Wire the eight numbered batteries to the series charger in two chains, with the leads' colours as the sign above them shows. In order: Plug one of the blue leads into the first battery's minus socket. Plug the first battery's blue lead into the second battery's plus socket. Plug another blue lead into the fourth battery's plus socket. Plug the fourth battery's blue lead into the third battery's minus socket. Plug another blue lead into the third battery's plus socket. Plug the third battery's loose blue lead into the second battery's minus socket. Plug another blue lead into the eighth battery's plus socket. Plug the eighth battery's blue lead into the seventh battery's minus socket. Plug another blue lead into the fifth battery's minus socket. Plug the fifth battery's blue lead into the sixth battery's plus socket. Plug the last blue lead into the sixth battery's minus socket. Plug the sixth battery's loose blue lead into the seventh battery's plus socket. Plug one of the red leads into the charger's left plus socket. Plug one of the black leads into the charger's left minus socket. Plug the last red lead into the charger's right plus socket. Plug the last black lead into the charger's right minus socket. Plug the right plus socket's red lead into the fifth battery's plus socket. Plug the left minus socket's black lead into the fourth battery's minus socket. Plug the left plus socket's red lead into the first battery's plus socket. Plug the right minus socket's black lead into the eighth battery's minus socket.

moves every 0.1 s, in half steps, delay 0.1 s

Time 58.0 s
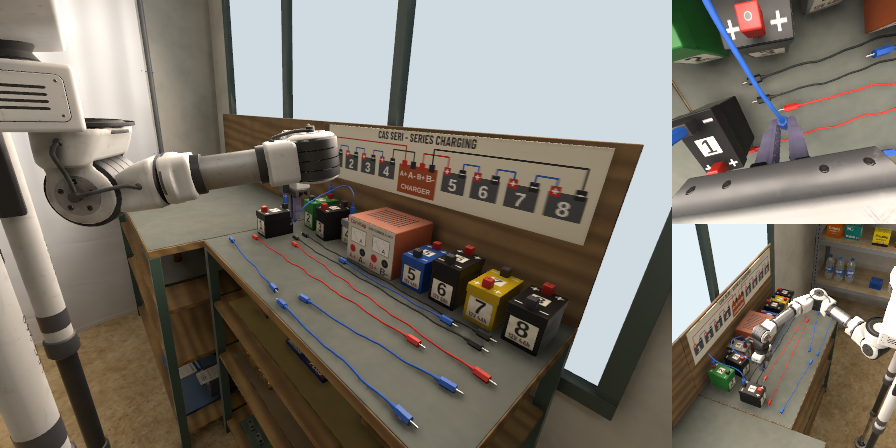C519 R466576484505600503558500418012e485516394

R553438532523498470500e494460485
R558446535522498469500
R559450539524496468500
R562456542524496468500
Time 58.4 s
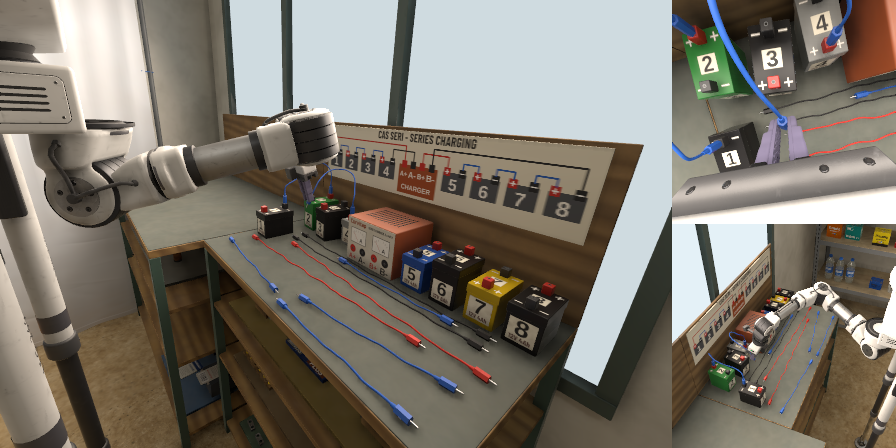C519 R477563491526595519559500420012e484507391

R567462545525496470500e496484495
R568472547525498470500
R568484549525498470500
R566502547523496470500
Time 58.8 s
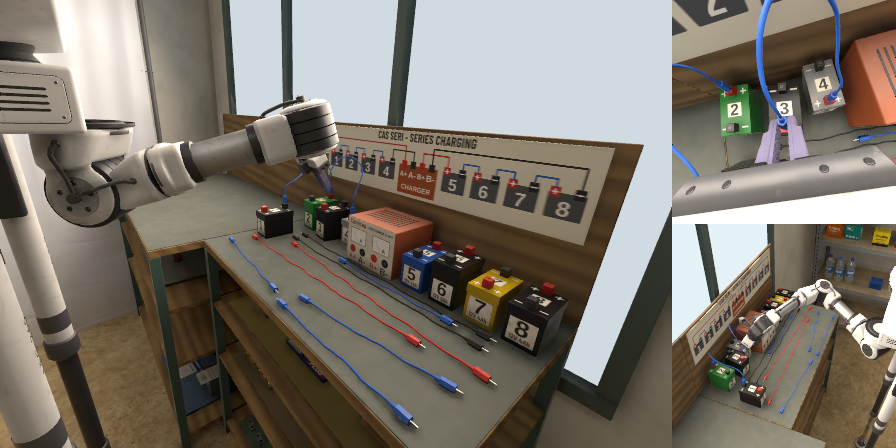C519 R491555500545582535561500421012e483505390

R560514543521496473500e506522505
R542522531517498478500e504520507
R525520520513498486500e504518505
R511514509
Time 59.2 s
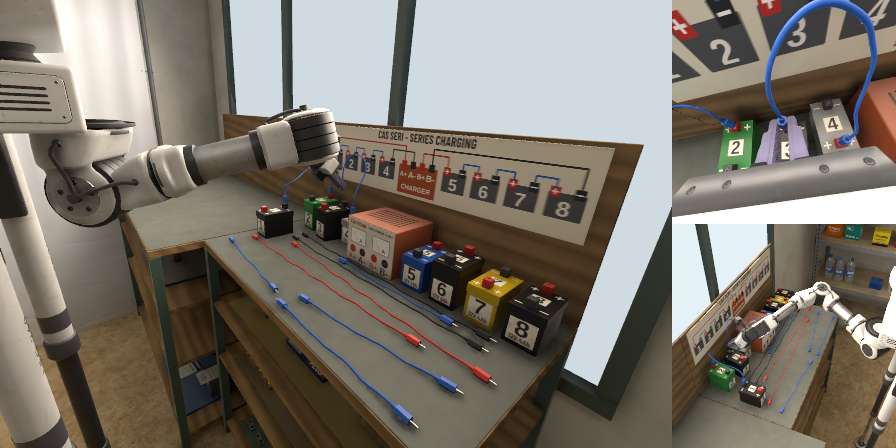C519 R503556508558567547563500422012e484509392

hold
hold
hold
hold
hold
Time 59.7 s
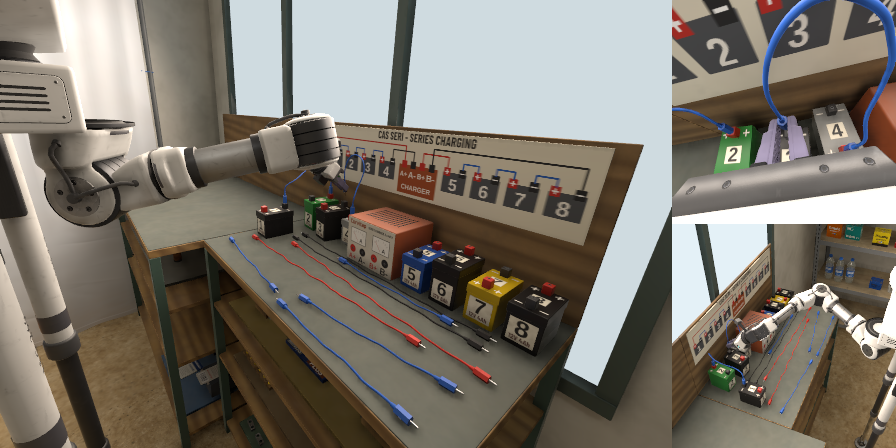C519 R504558509560564549564500423012e484510392

R500502500497500505500
R500502500493500510500
R500502500489500514500
R499500498491500511500
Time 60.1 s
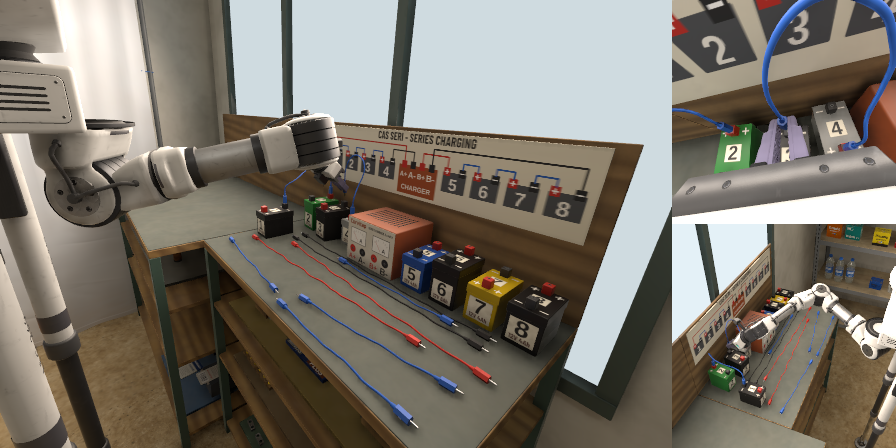C519 R504559509556568547563501423012e484510392

R499500498494500508500
hold
hold
R500508500
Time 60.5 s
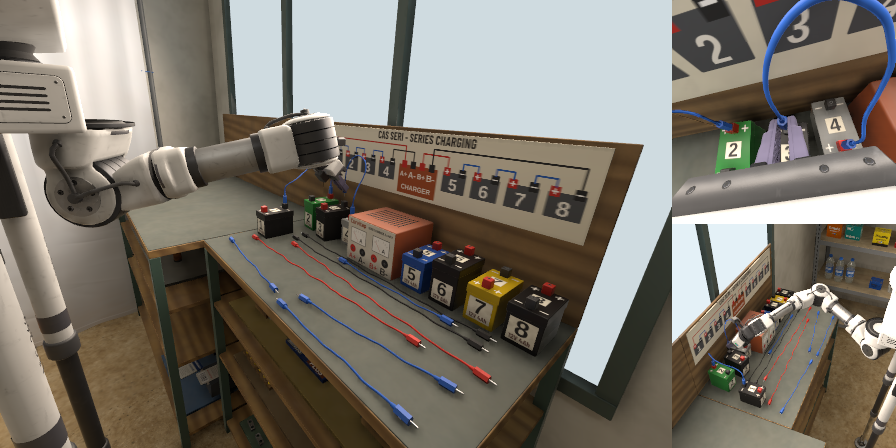C519 R504559509553572544563501423012e484510393

R500516500
R500520500
R500520500e499500504
R500518500e499500504
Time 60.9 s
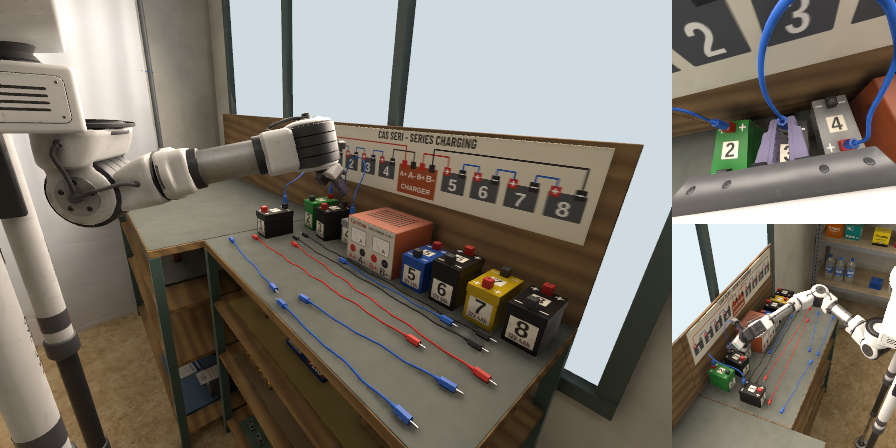C519 R504562509553572544563501423012e484511393

R498516501
R498512501
hold
hold
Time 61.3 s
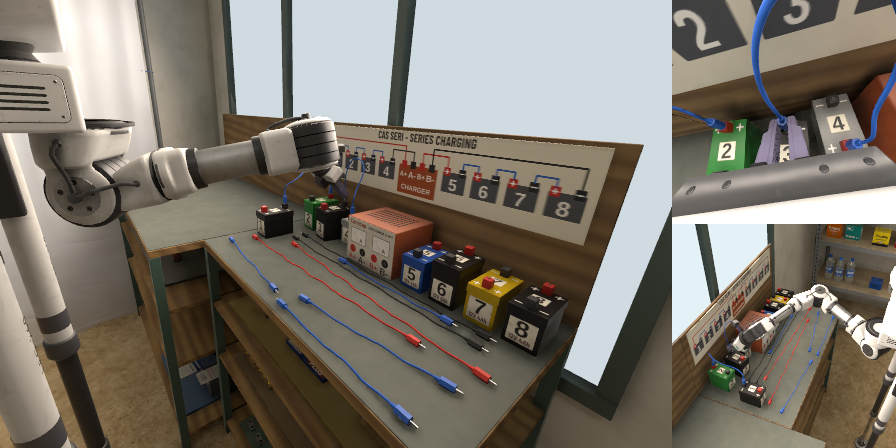C519 R504564509554571545563501423012e484512393

hold
R498514501
R500520500
R501528502
R503528503
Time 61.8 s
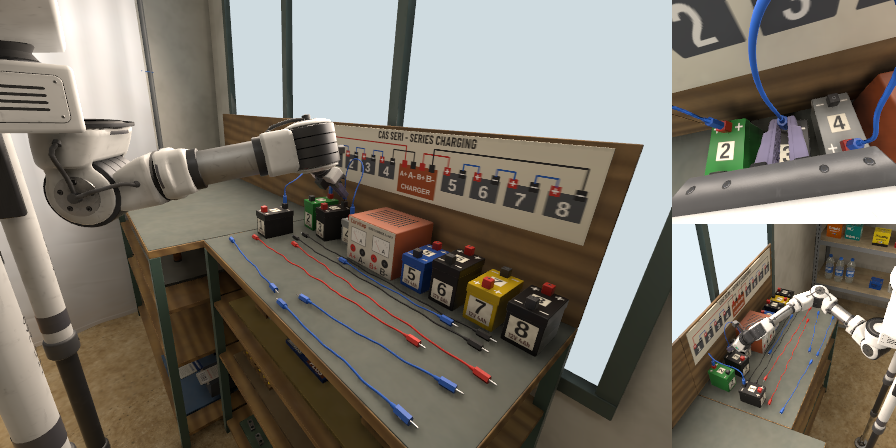C519 R504565509554571545563500423012e484513394

R503528503
hold
R501516502
R498500501
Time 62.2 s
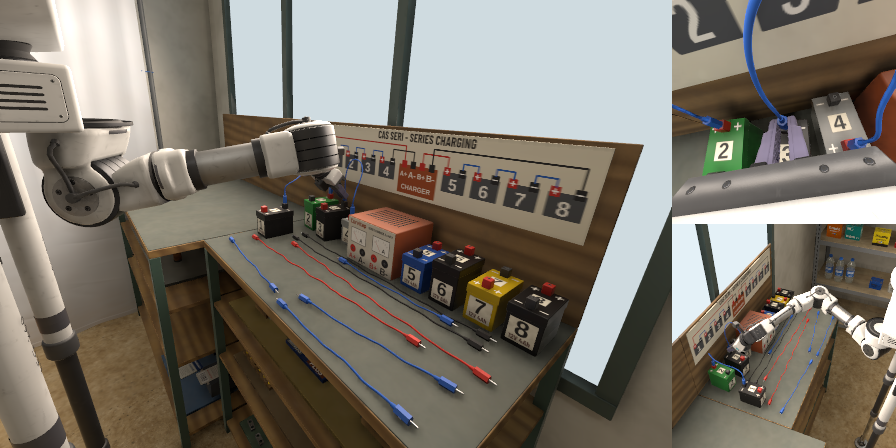C519 R504566509554571545563500423012e485514394

R498496499
hold
hold
R498496499500500500513
hold
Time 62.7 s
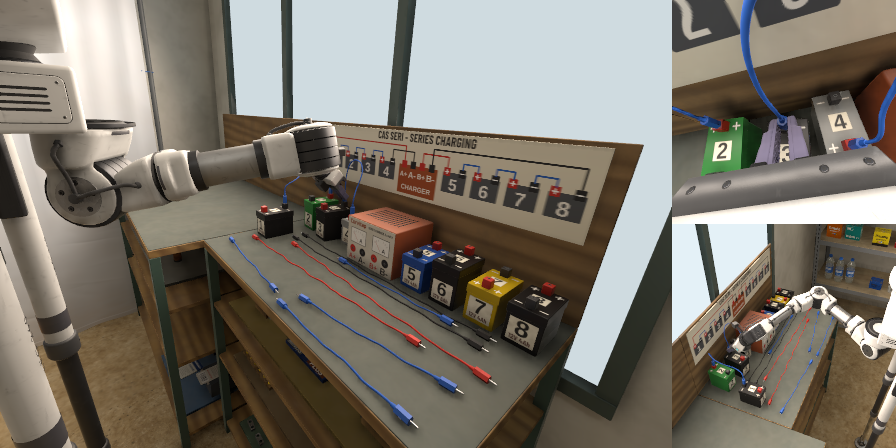C519 R504566509553572544563500423012e485514394

hold
hold
hold
hold
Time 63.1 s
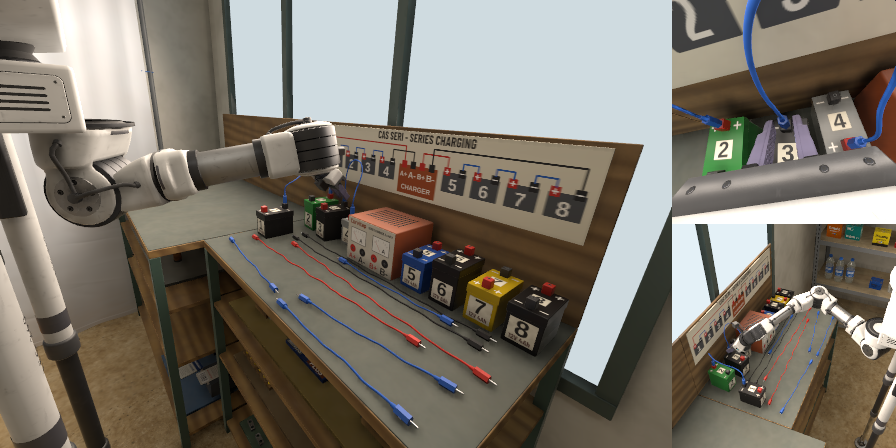C519 R504566509553572544563500423025e485513394

R498496499
R492490494
R483480486499498502496
R474472474495494506500e499472475
R468472463490488509500
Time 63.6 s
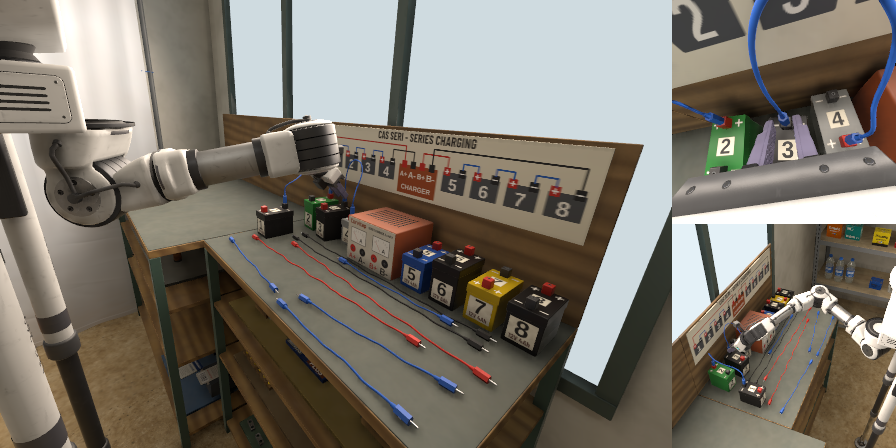C519 R502564508553573544564501423025e485512392

R466482456486482515500
R465494450482478518500
R466502447480474518500e504492455
R465506446478474519500
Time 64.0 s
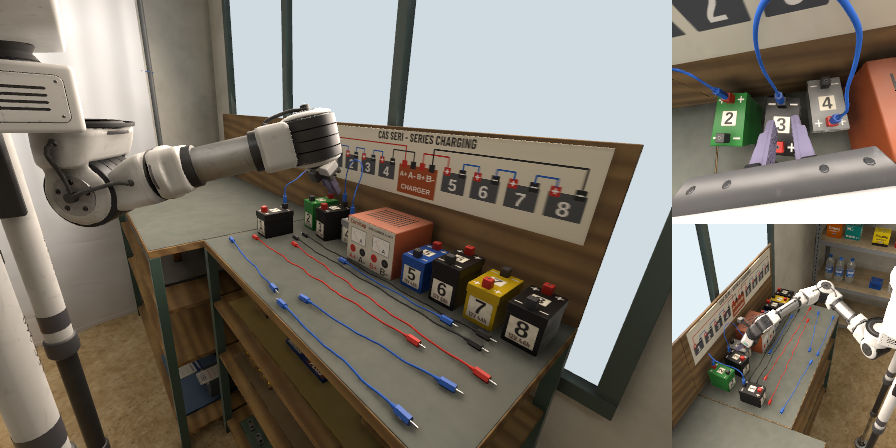C519 R495560499541581543572500431021e485508384

R467508445478474517500
R468514447478474517500
R470516446475474516500
R470516446475474514500e499500484
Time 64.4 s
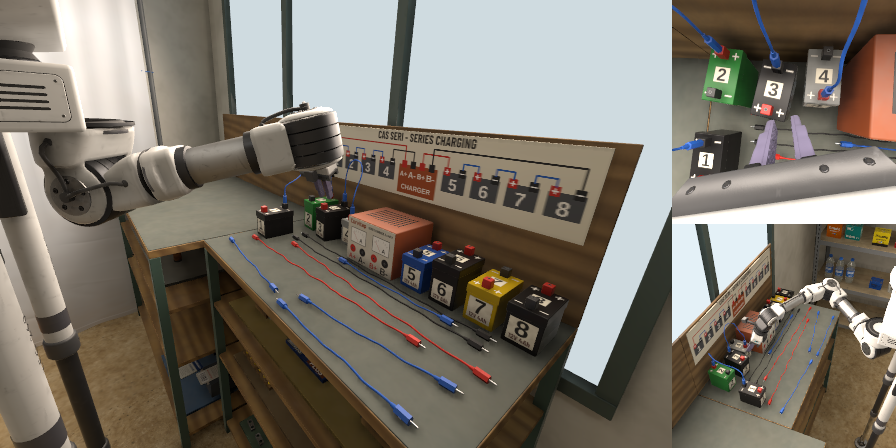C519 R488561488523590536584500446021e486508377

R469514444474474512500e499496488
R470516446474474512500e499498490
R470516446474474512500e500500494
R472518446474474510500
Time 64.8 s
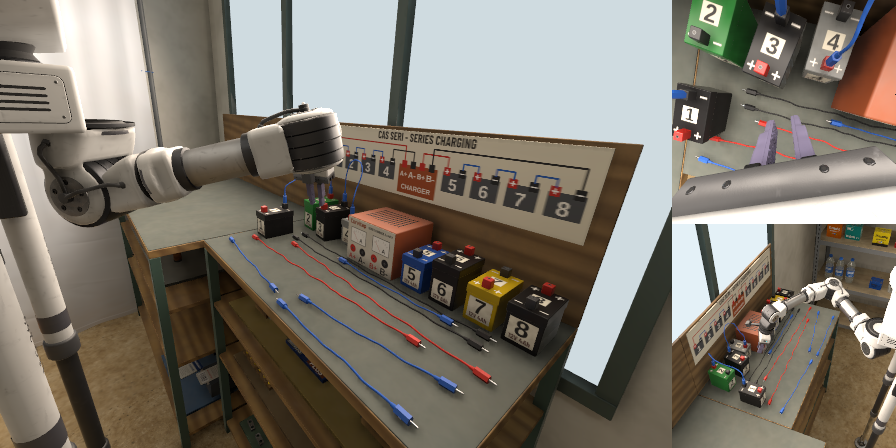C519 R482564477509597522593500462021e486508373

R470518446473474508500
R470520446473474506500
R470520448472474504500
R472518448470474505500e497488511
